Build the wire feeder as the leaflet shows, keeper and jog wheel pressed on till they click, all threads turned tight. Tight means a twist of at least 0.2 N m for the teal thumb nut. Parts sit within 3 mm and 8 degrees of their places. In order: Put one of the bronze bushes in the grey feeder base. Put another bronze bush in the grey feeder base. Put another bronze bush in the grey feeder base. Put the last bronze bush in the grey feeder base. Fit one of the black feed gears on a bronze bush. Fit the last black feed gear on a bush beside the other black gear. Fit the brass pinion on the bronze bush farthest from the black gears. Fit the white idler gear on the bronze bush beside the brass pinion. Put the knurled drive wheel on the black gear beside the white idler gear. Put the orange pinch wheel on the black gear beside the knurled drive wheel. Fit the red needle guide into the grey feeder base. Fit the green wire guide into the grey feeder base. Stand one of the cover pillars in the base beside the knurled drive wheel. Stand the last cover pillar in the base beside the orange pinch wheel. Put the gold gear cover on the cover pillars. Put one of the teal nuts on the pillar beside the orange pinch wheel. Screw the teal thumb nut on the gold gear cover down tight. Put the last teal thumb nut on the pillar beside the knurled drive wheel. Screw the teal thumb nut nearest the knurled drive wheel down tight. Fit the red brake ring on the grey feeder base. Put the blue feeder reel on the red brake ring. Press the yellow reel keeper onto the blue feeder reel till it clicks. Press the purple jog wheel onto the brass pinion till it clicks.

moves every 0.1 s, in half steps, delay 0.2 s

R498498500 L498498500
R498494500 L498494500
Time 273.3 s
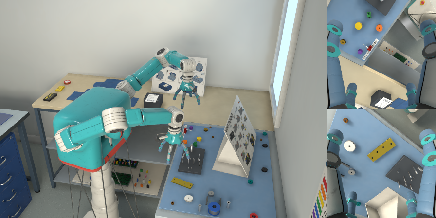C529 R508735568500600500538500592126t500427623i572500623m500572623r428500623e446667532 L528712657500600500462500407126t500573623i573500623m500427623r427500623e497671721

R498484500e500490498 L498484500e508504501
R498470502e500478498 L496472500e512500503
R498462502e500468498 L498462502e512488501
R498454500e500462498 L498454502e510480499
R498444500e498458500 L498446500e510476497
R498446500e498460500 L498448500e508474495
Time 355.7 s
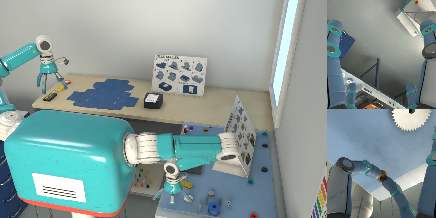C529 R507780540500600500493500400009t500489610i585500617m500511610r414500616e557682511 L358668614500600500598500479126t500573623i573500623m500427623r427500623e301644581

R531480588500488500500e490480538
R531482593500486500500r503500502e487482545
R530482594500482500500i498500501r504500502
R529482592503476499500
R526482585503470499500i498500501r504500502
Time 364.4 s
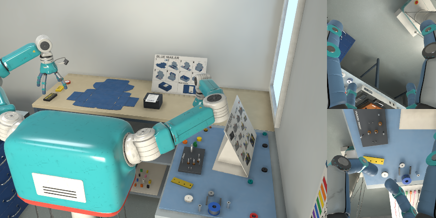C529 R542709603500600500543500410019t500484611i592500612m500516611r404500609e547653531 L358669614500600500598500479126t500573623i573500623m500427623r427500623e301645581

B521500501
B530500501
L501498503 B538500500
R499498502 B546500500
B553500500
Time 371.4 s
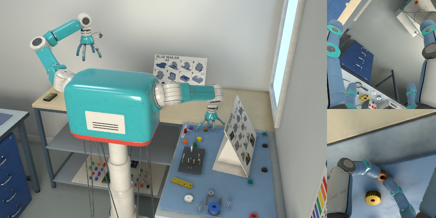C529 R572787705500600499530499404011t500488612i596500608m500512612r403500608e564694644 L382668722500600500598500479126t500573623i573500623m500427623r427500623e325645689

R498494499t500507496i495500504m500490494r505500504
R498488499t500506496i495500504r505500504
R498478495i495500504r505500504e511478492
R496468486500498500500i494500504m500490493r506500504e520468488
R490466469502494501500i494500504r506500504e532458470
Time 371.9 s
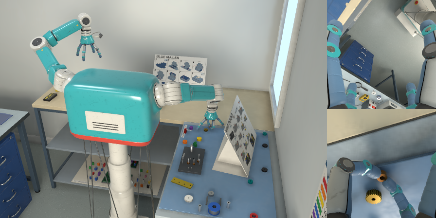C529 R572786705500600499530499404009t500489611i590500614m500511611r411500614e565692644 L382669722500600500598500479126t500573623i573500623m500427623r427500623e325645689

R482470442500490500500i494500503r505500503
R474472422500488500500i494500503r505500503
R468472414499486502500
R467472411499486502500i495500503r503500502
R468472409499486502500
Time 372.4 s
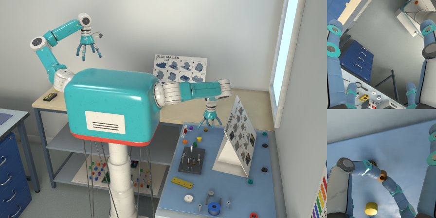C529 R567778691501600500537500407009t500489611i581500619m500511611r418500619e575680631 L382668722500600500598500479126t500573623i573500623m500427623r427500623e325645689

R468472409499486502500
R467472407499484502500
R468472409499486502500r499500499
R468472409499488502500
R471474416499498502500
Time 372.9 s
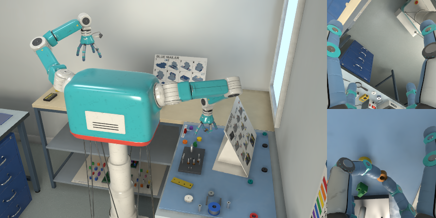C529 R559771666500600500550500413009t500489611i577500622m500511611r420500621e582670614 L382668722500600500598500479126t500573623i573500623m500427623r427500623e325645689

R477478430500518500500r502500501
R481482444500528500500
R483484456500528500500
R487488465497524501500
R491490475497518501500
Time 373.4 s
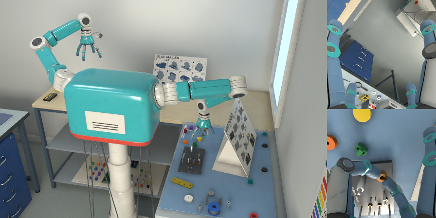C529 R552765647500600500541500409009t500489611i577500622m500511611r421500621e583663601 L382668722500600500598500479126t500573623i573500623m500427623r427500623e325645689

R495494484500510500500
R497496494500504500500
hold
hold
hold
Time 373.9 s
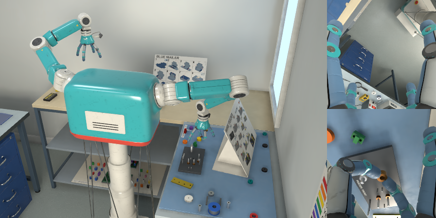C529 R550764642500600500530500404009t500489611i577500622m500511611r422500621e583662599 L382668722500600500598500479126t500573623i573500623m500427623r427500623e325645689

R501498498
B499500500
B491500500
B477500500
B469500499
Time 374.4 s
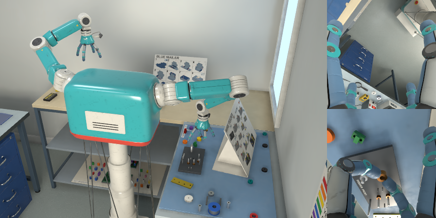C529 R550764642500600499530499405009t500489611i577500622m500511611r422500621e583662597 L382669721500600499598500479126t500573623i573500623m500427623r427500623e325645687

B471500499
B481500499
hold
hold
hold
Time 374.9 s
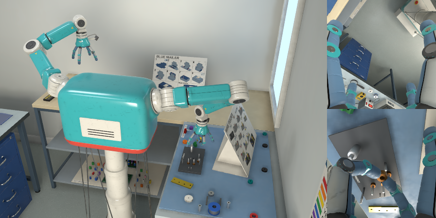C529 R548764628500600500530500405009t500489611i577500622m500511611r422500621e580662586 L378668707500600500598500479126t500573623i573500623m500427623r427500623e322644676

hold
hold
hold
hold
hold
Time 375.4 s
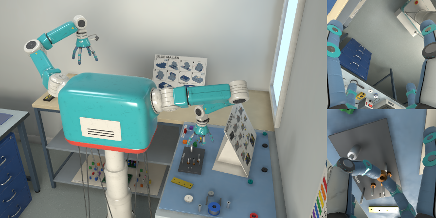C529 R548764629500600500530500405009t500489611i577500622m500511611r422500621e580662586 L379668708500600500598500479126t500573623i573500623m500427623r427500623e322644676

hold
R498496495
R495494488500498500500
R492494477500496500500
R490502467500492500500
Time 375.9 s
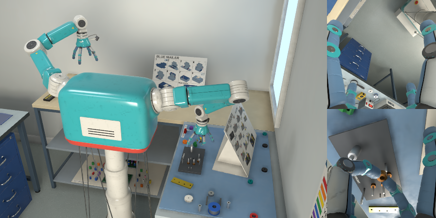C529 R547764628500600500530500405009t500489611i577500622m500511611r422500621e580662585 L379668709500600500598500479126t500573623i573500623m500427623r427500623e322645676

R488508464502488501500
R488512468502488501500
R490510476500490500500
R495506488
hold
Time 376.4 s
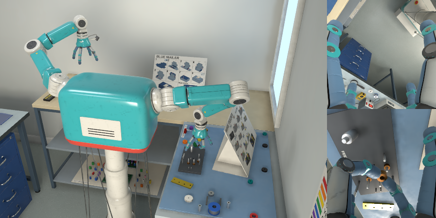C529 R545766621500600500538500408009t500489611i577500622m500511611r422500621e580662582 L379668709500600500598500479126t500573623i573500623m500427623r427500623e322645676

R499498497
hold
hold
hold
R500498500
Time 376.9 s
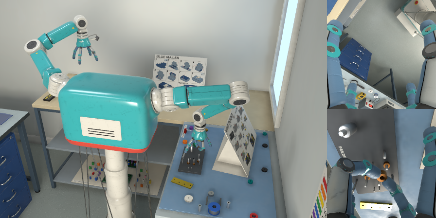C529 R544767620500600500539500408009t500489611i577500622m500511611r422500621e580662582 L379668709500600500598500479126t500573623i573500623m500427623r427500623e322645676

R500500500
hold
hold
hold
Ri505500497r496500497
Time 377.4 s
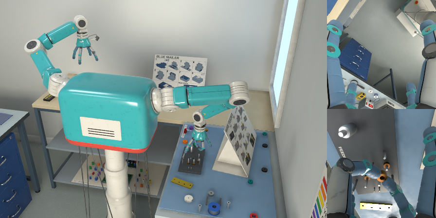C529 R544767620500600500539500408009t500489611i577500622m500511611r422500621e580663582 L379668709500600500598500479126t500573623i573500623m500427623r427500623e322645676

Ri507500496r493500496
Ri507500496
Ri507500496r493500496
Ri507500496r494500496
Ri506500496
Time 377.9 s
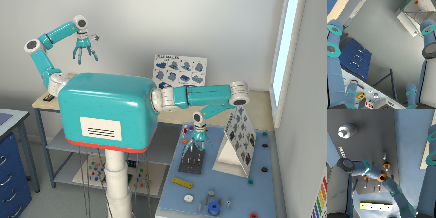C529 R544767620500600500539500408009t500489611i583500618m500511611r416500618e580663582 L379668709500600500598500479126t500573623i573500623m500427623r427500623e322645676

Rr497500497
Ri502500498r497500497
hold
hold
R503508499
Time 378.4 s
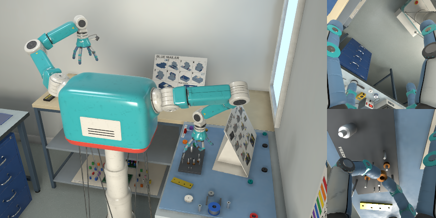C529 R544767620500600500539500408009t500489611i587500616m500511611r410500613e580663582 L379668709500600500598500479126t500573623i573500623m500427623r427500623e322645676

R504520500
R506528501
R506532501
R504528500
R502518501
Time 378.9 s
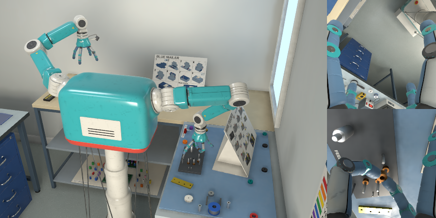C529 R545772620500600500539500408009t500489611i587500616m500511611r409500612e581667584 L379668709500600500598500479126t500573623i573500623m500427623r427500623e322645676

R500512500
R501508498
R499508497
R498510499
R500516500
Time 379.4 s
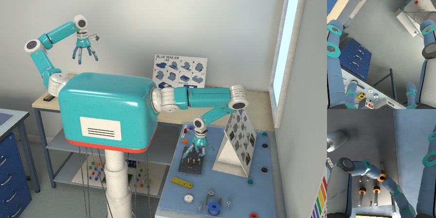C529 R546777621500600500539500408009t500489611i587500616m500511611r409500612e581670586 L379668709500600500598500479126t500573623i573500623m500427623r427500623e322645676

R500520500
R500524500
R501524498
R501516498
hold
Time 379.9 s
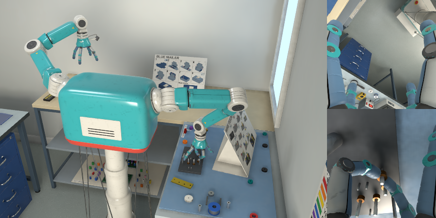C529 R546783621500600500539500408009t500489611i587500616m500511611r409500612e581675588 L379668709500600500598500479126t500573623i573500623m500427623r427500623e322645676

R500500500
hold
hold
Rt500504497i502500499m500492495r496500496
Rt500502499i501500499m500497499r498500499
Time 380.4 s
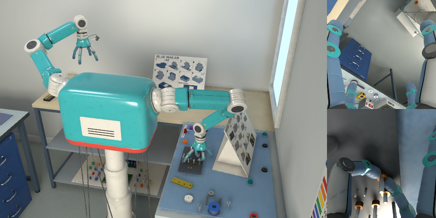C529 R546784621500600500539500408009t500489610i587500616m500511610r409500612e581676588 L379668709500600500598500479126t500573623i573500623m500427623r427500623e322645676

Rt500499500i501500500m500501500r501500501
Rt500498500m500502500r502500502
Rt500496500i499500501m500503500
Rt500495500i499500501m500504500
Rt500488500i504500497m500513500r498500499
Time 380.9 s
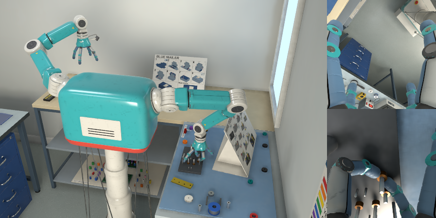C529 R546785621500600500539500408013t500487610i587500616m500513610r408500612e581676588 L379668709500600500598500479126t500573623i573500623m500427623r427500623e322645676

Rt500487501i505500496m500514501r497500498
Rt500488501m500510501r497500498
Rt500492501i504500497m500504501
Rt500490502i506500494m500500501r499500499
Rt500498501i505500496m500494498
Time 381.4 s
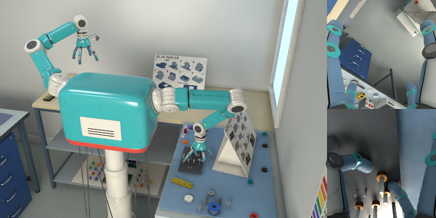C529 R546785621500600500539500408038t500473610i590500614m500525611r405500609e581676588 L379668709500600500598500479126t500573623i573500623m500427623r427500623e322645676

Rt500504500i501500499m500490496r503500503
Rt500508498i497500502m500489494r506500504
Rt500507497i494500504m500493496r507500505
Rt500502501i504500496m500508504r499500499
Rt500500502m500510505r496500496
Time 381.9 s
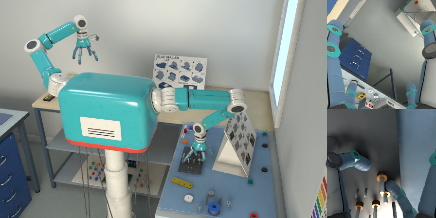C529 R546785621500600500539500408027t500475610i591500613m500515607r409500613e581676588 L379668709500600500598500479126t500573623i573500623m500427623r427500623e322645676

Rr495500496
R500494500r495500496
R501484498r497500498
R500470500e501476498
R498448499r501500501
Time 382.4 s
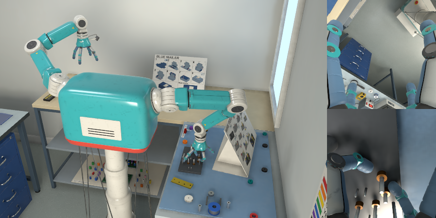C529 R546784621500600500539500408035t500476611i596500609m500524611r403500608e581675588 L379668709500600500598500479126t500573623i573500623m500427623r427500623e322645676

R500428500500498500500
R510412503500490500500
R519402506500482500500
R528396511500472500500
R534398514500466500500
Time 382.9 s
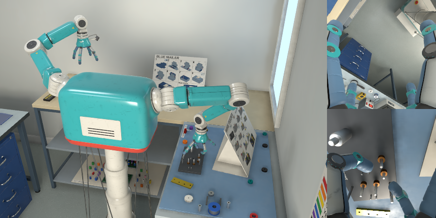C529 R548763622500600500546500411035t500476611i596500608m500524611r404500609e580659580 L379668709500600500598500479126t500573623i573500623m500427623r427500623e322644676

R538398514500464500500
R538400514500464500500
R538400514500464500500
R539402512500464500500
R545404509500468500500e480486457
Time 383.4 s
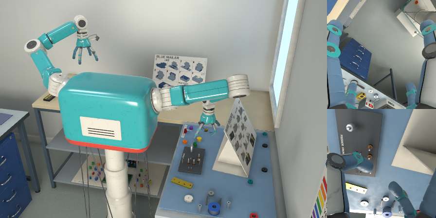C529 R557738625500600500570500429035t500476611i596500608m500524611r404500609e574644565 L379668709500600500598500479126t500573623i573500623m500427623r427500623e322644676

R553408504500476500500
R568422489500494500500
R580444475500510500500
R587466466500524500500 L499498497
R591488459500532500500
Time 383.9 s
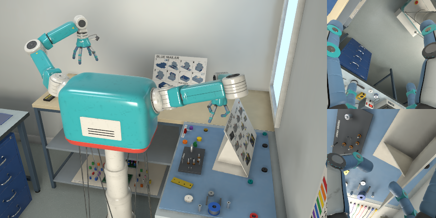C529 R572714625500600500582500442035t500476611i596500608m500524611r404500609e568641554 L379668709500600500598500479126t500573623i573500623m500427623r427500623e322645676

R590516456498528499500
R584540459498522499500
R572564464
R562578470
R557584472
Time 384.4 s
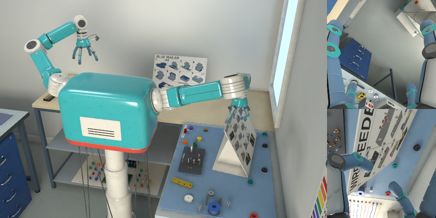C529 R596718614499600500566500425035t500476611i596500608m500524611r404500609e567640553 L379668708500600500598500479126t500573623i573500623m500427623r427500623e322645676

R554586472501498498500
R553588474501496498500
R553588474501496498500
R554586472
R556586473499496497500
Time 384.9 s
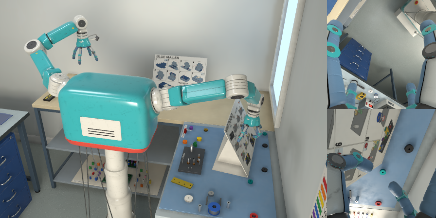C529 R613745607499600500568501426035t500476611i596500608m500524611r404500609e574647564 L379668709500600500598500479126t500573623i573500623m500427623r427500623e322645676

R556586473
R553586474500496500500e520568563
R547578476500496500500
R542564482501496498500
R533550482
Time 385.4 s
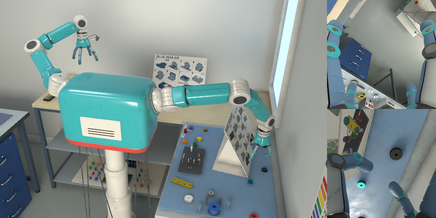C529 R626767601499600500570501429035t500476611i596500608m500524611r404500609e580664580 L379669709500600500598500479126t500573623i573500623m500427623r427500623e322645676

R523536487
R511518492
hold
R500498500
hold
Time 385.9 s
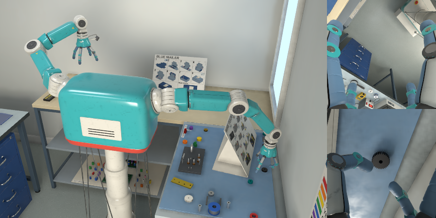C529 R633778597500600500571501429035t500476611i596500608m500524611r404500609e581676584 L379668709500600500598500479126t500573623i573500623m500427623r427500623e322645676

hold
R497508501
R496518503
R496528503
R496530503
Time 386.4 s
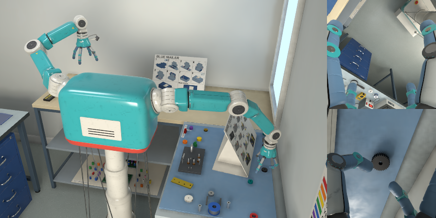C529 R632780598500600500571501429035t500476611i596500608m500524611r404500609e581678584 L379668709500600500598500479126t500573623i573500623m500427623r427500623e322645676

R497526501500498500500
R498518499
R498512499
R501506498
R501502498
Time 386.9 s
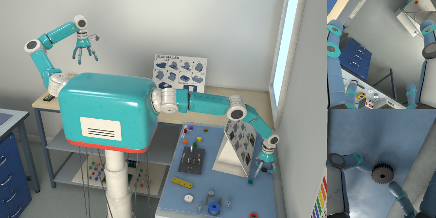C529 R632787598500600500571500430035t500476611i596500608m500524611r404500609e580684586 L379669709500600500598500479126t500573623i573500623m500427623r427500623e322645676

hold
R500498500
hold
Rt500504500m500496500
Rt500505500
Rm500495500
Rt500504500m500495500
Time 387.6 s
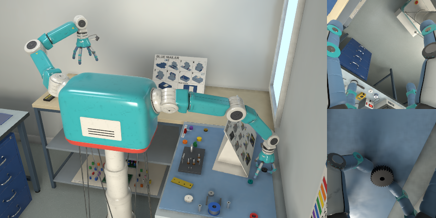C529 R632787598500600500571500430032t500478611i596500608m500523611r404500609e580685586 L379669709500600500598500479126t500573623i573500623m500427623r427500623e322645676

Rt500499500m500499500
Rt500501498i500500501m500496497r501500501
Rt500504496i498500502m500492494r504500503
Rt500507496i495500504m500490494r506500505
R498496499t500506497i495500504m500492496r505500504
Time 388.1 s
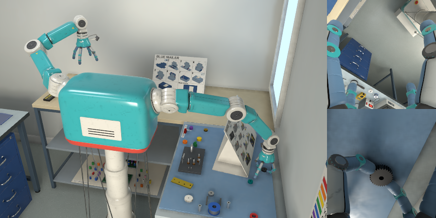C529 R632787598500600500571500430025t500480610i595500609m500519609r406500611e580685586 L379669709500600500598500479126t500573623i573500623m500427623r427500623e322645676

R498490499t500506497i495500504m500491496r505500504
R500480500t500506497i495500504r505500504
R497464501i495500504r506500504
R492450502500498500500i494500504m500490495
R484434509500492500500i494500504r503500502
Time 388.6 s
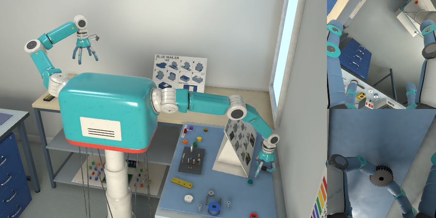C529 R632783599500600500571500430025t500481610i588500615m500519610r413500616e580680585 L379669709500600500598500479126t500573623i573500623m500427623r427500623e322645676

R471422516500486500500t500507496i494500503r504500502
R462412523500482500500i494500503r504500502
R459408525499478502500i494500503
R456404526501478503500i494500503r504500502
R455406528501478503500
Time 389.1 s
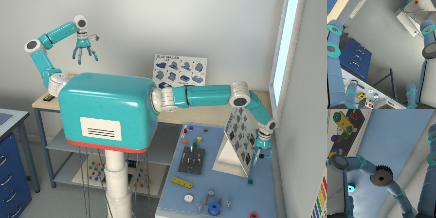C529 R624762604500600500580500441025t500481610i580500620m500519610r419500620e579658576 L379669709500600500598500479126t500573623i573500623m500427623r427500623e322645676

R458408527500478500500
R457406529500478500500r503500501
R455406528499478502500
R454408530499480502500
R446416532501484503500e483488464
